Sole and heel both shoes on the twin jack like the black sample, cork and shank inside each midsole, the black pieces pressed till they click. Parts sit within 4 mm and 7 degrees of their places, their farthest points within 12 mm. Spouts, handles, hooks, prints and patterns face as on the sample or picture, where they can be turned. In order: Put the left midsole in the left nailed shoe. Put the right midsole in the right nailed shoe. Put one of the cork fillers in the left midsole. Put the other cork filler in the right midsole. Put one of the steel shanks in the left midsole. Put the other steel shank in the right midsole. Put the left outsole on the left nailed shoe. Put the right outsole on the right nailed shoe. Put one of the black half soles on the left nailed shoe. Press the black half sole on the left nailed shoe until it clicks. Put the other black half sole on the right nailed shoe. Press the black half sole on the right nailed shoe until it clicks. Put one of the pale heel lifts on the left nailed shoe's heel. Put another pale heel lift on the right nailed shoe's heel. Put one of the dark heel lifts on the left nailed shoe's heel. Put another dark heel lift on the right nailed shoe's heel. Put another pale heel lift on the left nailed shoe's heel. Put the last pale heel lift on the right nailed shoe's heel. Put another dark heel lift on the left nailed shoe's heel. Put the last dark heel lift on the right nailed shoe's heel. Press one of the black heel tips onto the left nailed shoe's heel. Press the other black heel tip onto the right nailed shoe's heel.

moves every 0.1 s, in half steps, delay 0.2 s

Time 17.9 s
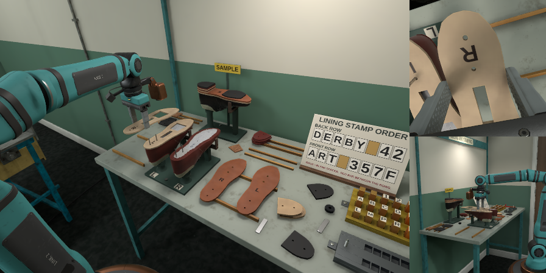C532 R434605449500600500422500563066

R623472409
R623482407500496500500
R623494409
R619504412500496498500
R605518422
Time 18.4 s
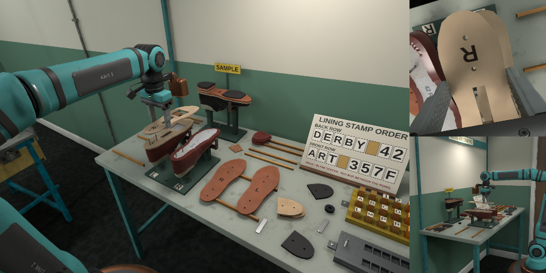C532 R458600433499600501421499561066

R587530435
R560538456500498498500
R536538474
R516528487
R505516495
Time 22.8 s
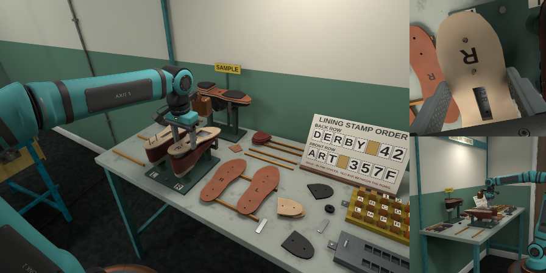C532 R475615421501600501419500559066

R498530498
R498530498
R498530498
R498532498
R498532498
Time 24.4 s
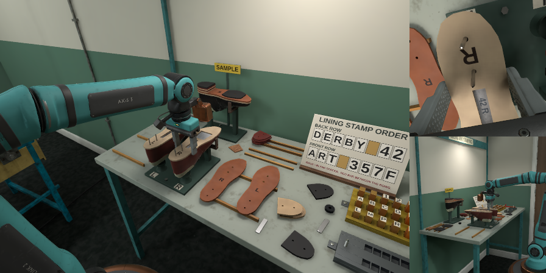C532 R475620421501600501419500559066

hold
R498498498500500500500
hold
hold
hold
R500498498500500500510
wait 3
R495494495
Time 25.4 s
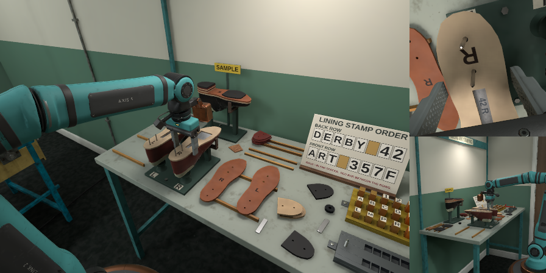C532 R475620421501600501419500559076

R488488486
R480480475
R474472466
R472470464
R474472466
R479478473498500502500
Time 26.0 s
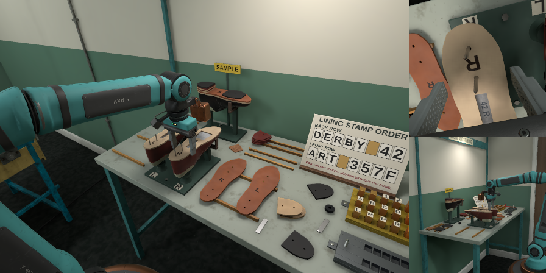C532 R472617417501600501419500559076

R487486482
R494494491
R497498496500500500500
hold
R498498498500500500460
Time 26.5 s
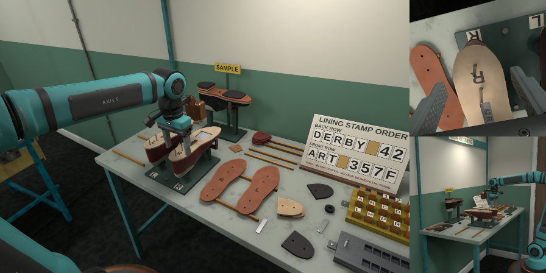C532 R469614413500600500419500559076

hold
R500498498
hold
hold
hold
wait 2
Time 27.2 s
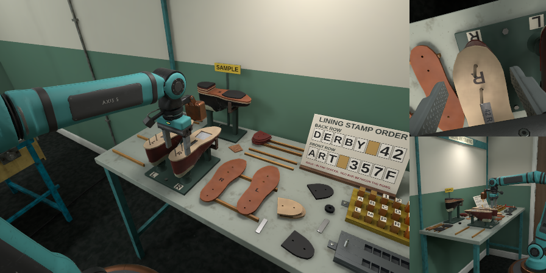C532 R469614413500600500419500559054

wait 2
R498506498
R498514498
R498520498
R500524498
R500524498
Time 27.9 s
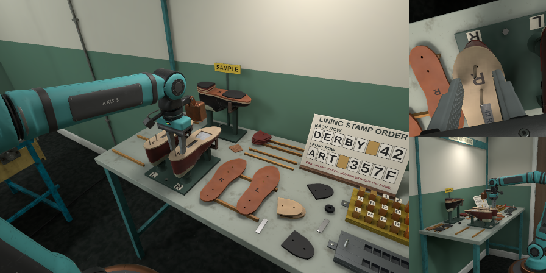C532 R469615413500600500419500559036

R500522498
R500524498
R500528498
R500530498500500500500
R498528500
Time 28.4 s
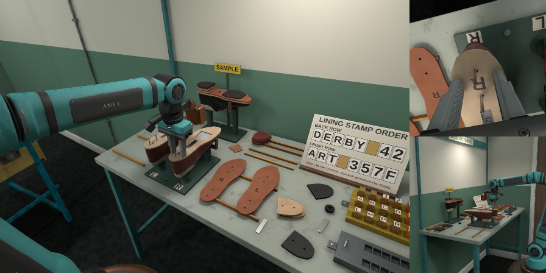C532 R469618413500600500419500559036

R500500500
R500500498500500500500
hold
hold
hold
R498480498
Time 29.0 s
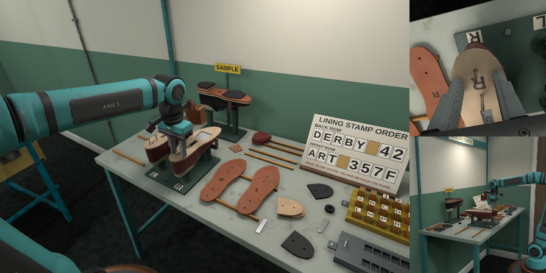C532 R469618413501600500419500559036

R498458500
R499428504500498500500
R501410516500494500520
R499416543502484500500
R498434573504474497500
R493462607504462497500
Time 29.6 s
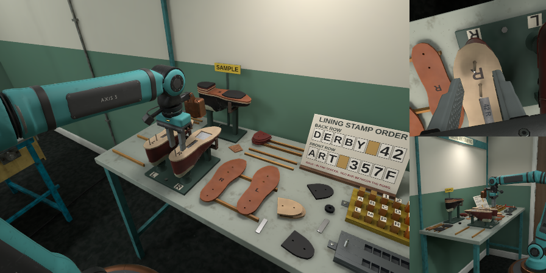C532 R469608414501600500418500558049

R488484628506456497500
R485504642506452497500
R482514649506450499500
R480520649506450499500
R480522651508450499500
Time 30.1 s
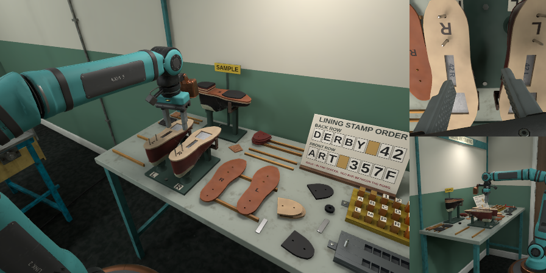C532 R468602436502600503406501534056

R480524649508452499500
R482526649508452499500
R482528649508452501500
R482528651508450501500
R482530649508450501500
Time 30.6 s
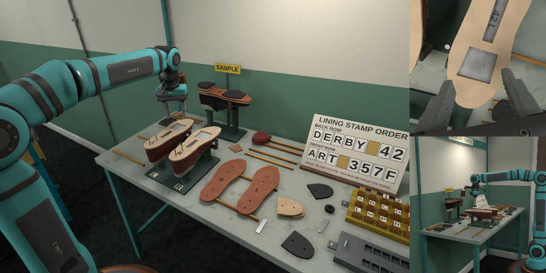C532 R463607466501600507400501502056

R480532649506450501500
R481534647506452501500
R481536647507452503500
R481538647507452503500
R481538647509452503500
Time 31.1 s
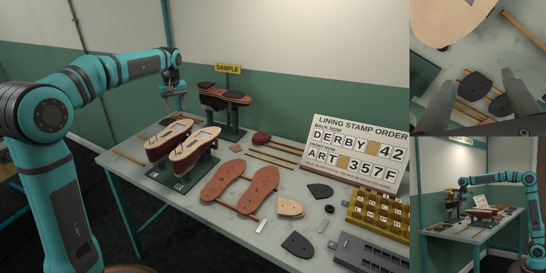C532 R459613495497599511405501469056

R483540645507452503500
R483540645507452503500
R483540643507452505500
R483542643507454505500
R482546639507456505500
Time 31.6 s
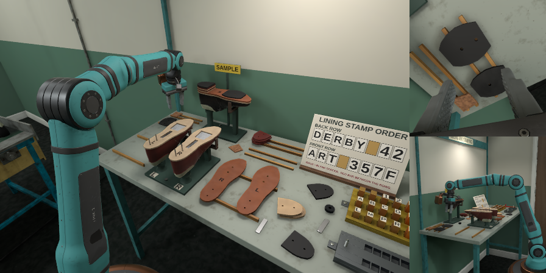C532 R455621524491599513420501439056

R483552632505460503500
R484558612505468503500
R488560589503476504500
R489556557502484502500
R491546532
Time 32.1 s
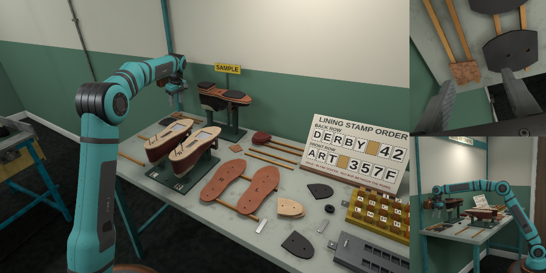C532 R452631550485598512440501420056

R494530513
hold
hold
hold
hold
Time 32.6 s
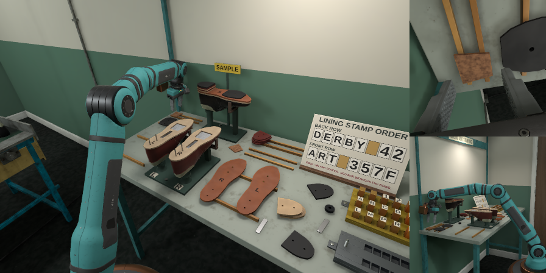C532 R450639556484598512444501417056

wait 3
R502496498
hold
hold
R500506500497502496503
R500518502492506491500
R499536504490506487500
R499548506488506486500
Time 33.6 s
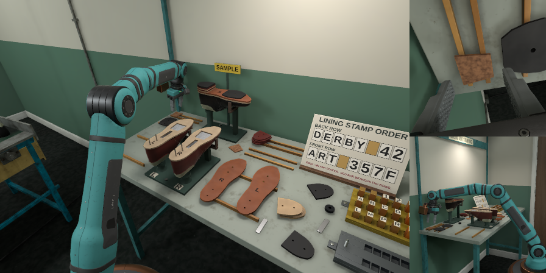C532 R450640556485598511443501418059

R499548504
R498540502495504495500
R498524498
hold
hold
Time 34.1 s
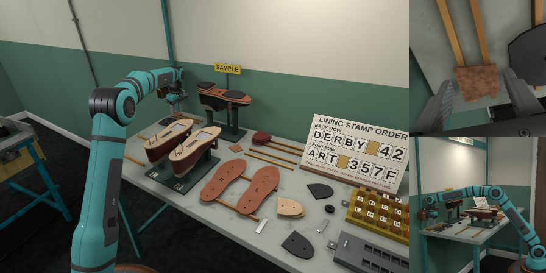C532 R450649557492599506441500419059

R500500498
R500498498500500500488
hold
hold
hold
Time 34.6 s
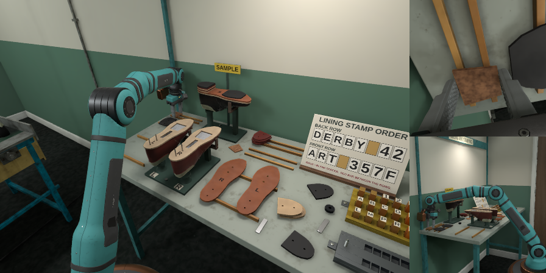C532 R450649557492600506441500420049

hold
R502498498
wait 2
R501478494
R502458488500498500500
R504432463
R506420436500496500500
R509416407
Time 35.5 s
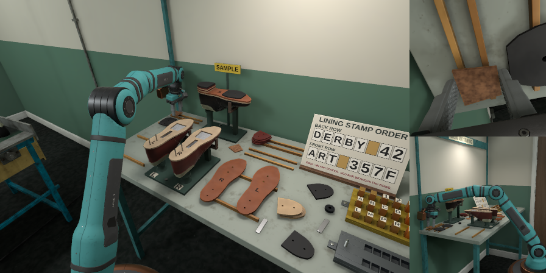C532 R450645556492600506441500419049

R512420389
R515426378
R518432372
R517438368500500500500
R519440367
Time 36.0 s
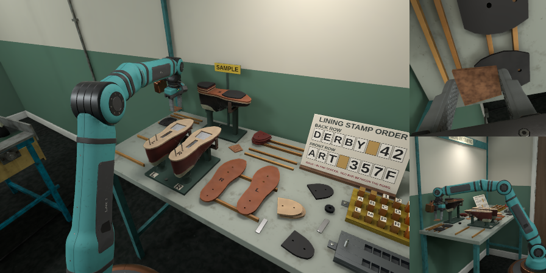C532 R453630535492600506442500418049

R519442365500502500500
R519442365
R517442366
R517444366
R517446366
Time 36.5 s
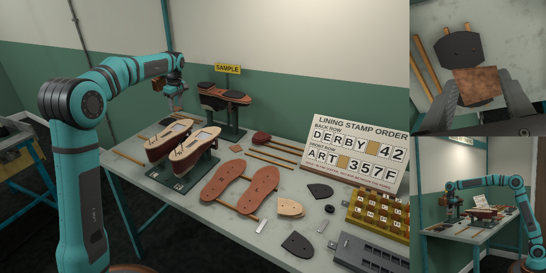C532 R457619509492599506442500419049

R518450363
R518454361500502500500
R518462359
R518472361
R517484366
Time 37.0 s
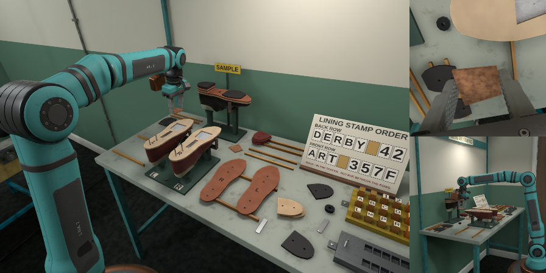C532 R461610483492599507441500419049

R515504382
R511520405
R508532436
R504534463
R501524482
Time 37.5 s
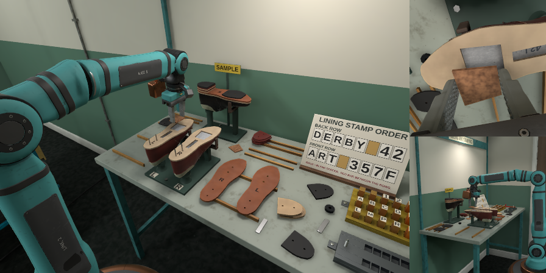C532 R465611461492599507441501419049

R501512492
hold
hold
hold
hold
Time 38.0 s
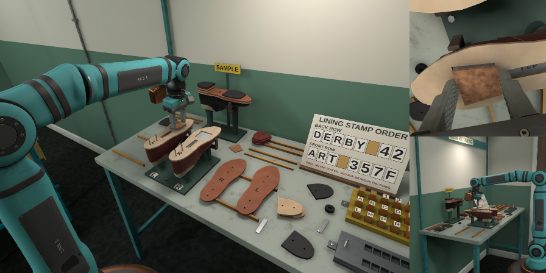C532 R465614459492599506441500419049

hold
R498498500
R496498501
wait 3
R498500498
R498502500
R500506500
R500508500
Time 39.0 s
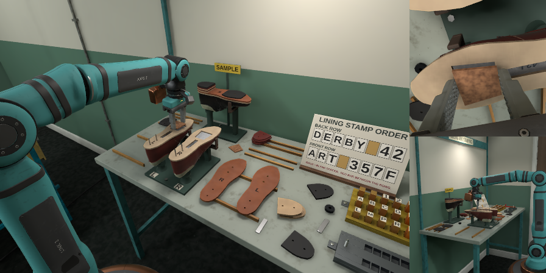C532 R465614460492599506441500419049

R500510498
R498510498
R498508498
hold
hold
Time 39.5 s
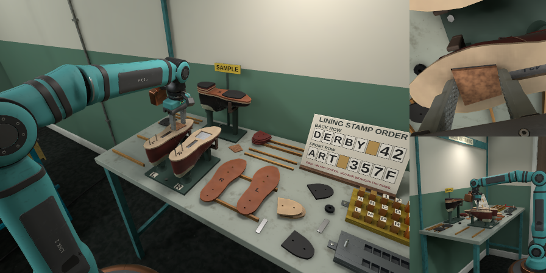C532 R465616460492599506441500419049

hold
R500500498500500500509
hold
hold
hold
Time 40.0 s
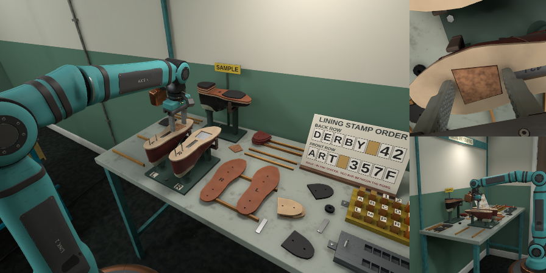C532 R465617460492599506441500419057

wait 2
R504480497500506500500
R510460498500514500460
R528448499498534500460
R546450499496554501460
R563466500494574503470
R575478498493586505500
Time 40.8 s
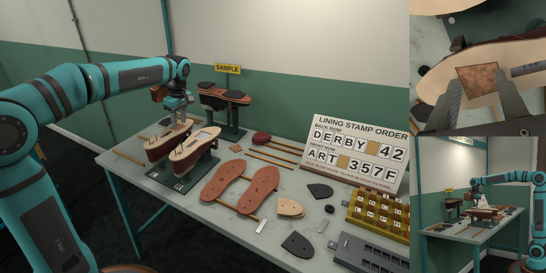C532 R467612460492599506433499426019

R579488497493592505500
R581494497493594507500
R583498497495596507500
R585502496495596507500
R585502498497596507500
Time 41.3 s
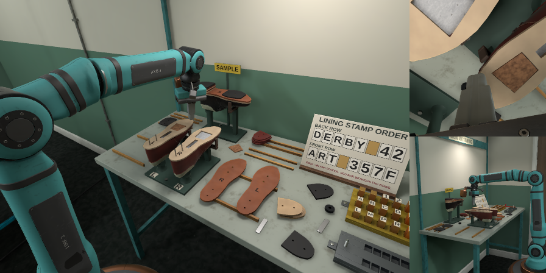C532 R482608460492599506403493476000

R585502496497596507500
R583504497499596508500
R583506497501596508500
R583512497501596508500
R583516497503596508500
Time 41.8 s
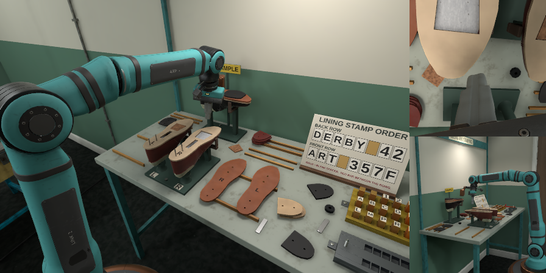C532 R499609460491599510409488540000

R581526499503596508500
R579538501505596507500
R580554505507596507500
R581568509507598505500
R580586515509596505500
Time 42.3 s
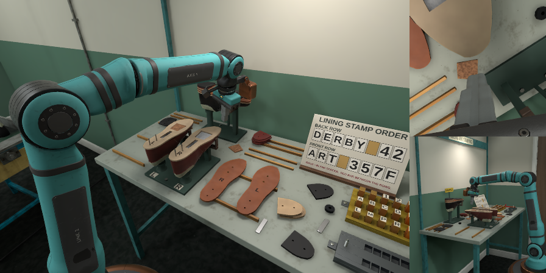C532 R516614461494598517454482587000

R577596522509590503500
R563600524506574501500
R549594525506556501500
R530576521504534499500
R515558516502518500500
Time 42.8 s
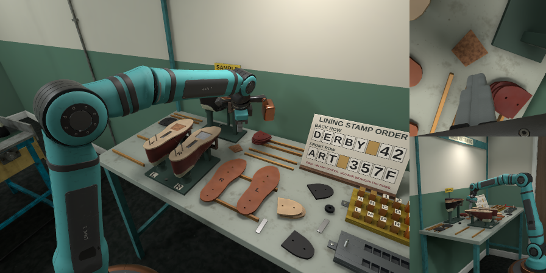C532 R531632465503597523512477597000

R506534509
hold
hold
hold
hold
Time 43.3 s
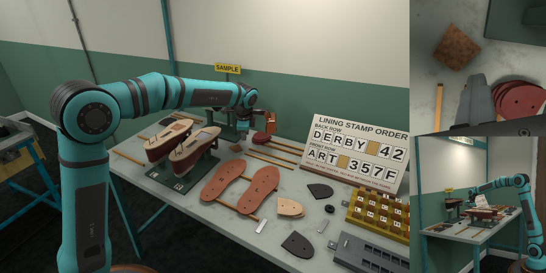C532 R534642467505597524522476594000

R498512502
R501526508
R504540512
R504546513
R502540512
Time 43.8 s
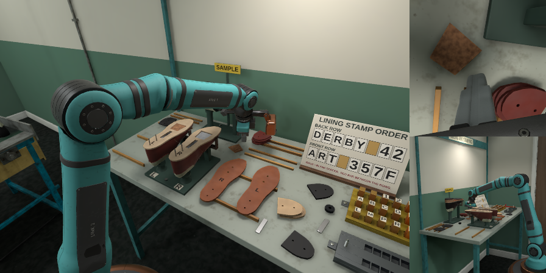C532 R534645468505597524522476594000

R501530508
R499518504
hold
hold
hold
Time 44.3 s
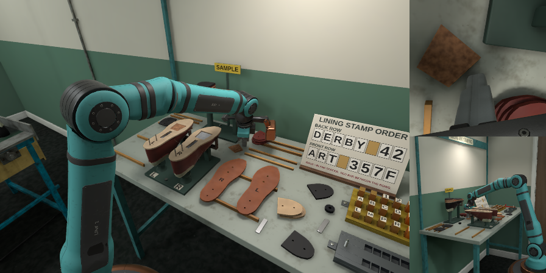C532 R535652470505597524522476594000

hold
R496498499
R491498497
R487496494
R485496492
R485496492
R483498495
R483498495
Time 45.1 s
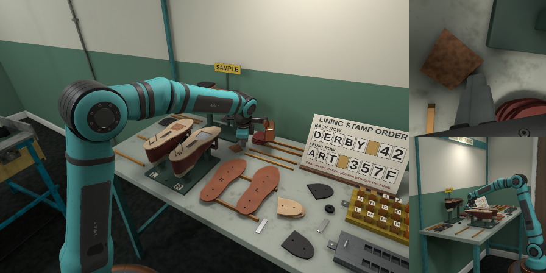C532 R533652469506597524522476594000

R483496493
R483496493
R483496493
hold
R491498497
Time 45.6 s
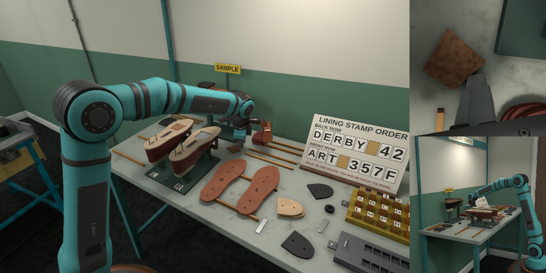C532 R530652468506597524522476594000

hold
hold
hold
R497478494
R496460490498498500540
R488452488492494501540
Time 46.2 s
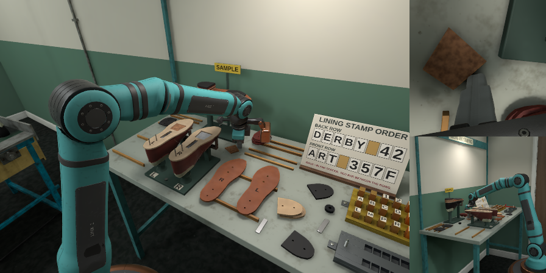C532 R529652468505597524522476594000

R478456487484488503540
R468466487476482502540
R462474488472478503536
R460480488472478503500
R464484490474480502500
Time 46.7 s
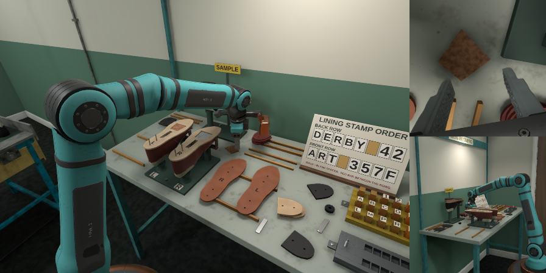C532 R525644465503599514515486598076

R470486493480484501500
R479490493484488501500
R485494494
hold
hold
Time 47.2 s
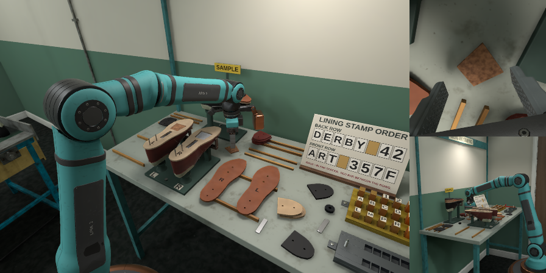C532 R520642464502600500504500600076

hold
hold
R500512502500502500500
R503526504500506502500
R505542505502506502500
R505548503502506502500
